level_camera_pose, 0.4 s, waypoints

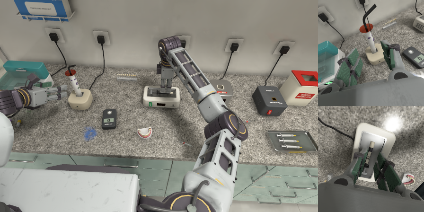R 59 639 666, 0 100 -1, -3 -1 -100, 27. L -409 549 541, 22 54 81, 97 -1 -26, 60. Camera 743, 3 76 65, 100 -4 0
R515660417500600499497499400027 L398637385522554581597499474060

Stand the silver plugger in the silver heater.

R525651409499600499497499400027 L398637385522554582597499474060
